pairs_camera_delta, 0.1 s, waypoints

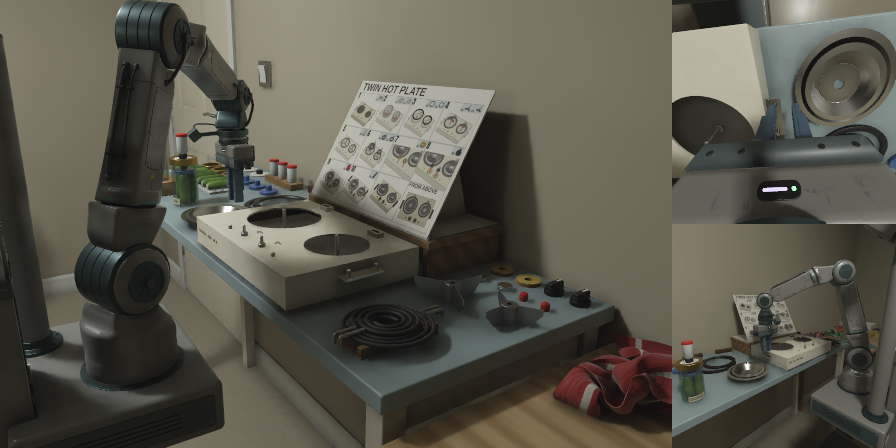R -229 -65 1307, 0 96 28, -53 -23 81, 22. Base. Camera 412, 0 -96 -29

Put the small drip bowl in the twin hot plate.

position x=-23 y=+7 z=+33 rotation rx=+0.9 ry=+1.3 rz=+0.6
